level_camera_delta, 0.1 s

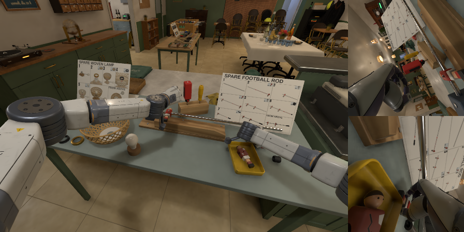R 433 576 509, 63 76 -12, 18 0 98, 12, tips 15 27 124, 16 65 126, 6 44 66, -10 41 58, -21 39 53. L -21 382 658, -26 31 91, -96 5 -28, 0, tips 17 -35 106, 19 -54 108, 7 -44 66, -10 -42 59, -22 -41 53. Base. Head 2 38. Camera 597, 0 62 79, 100 0 0

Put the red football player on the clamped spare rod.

R500472501500500500488t502517496i503482494m500500499r500500499l500501499 L500500500t500496498i500505497m500500500r500500500l501501501 B500500500
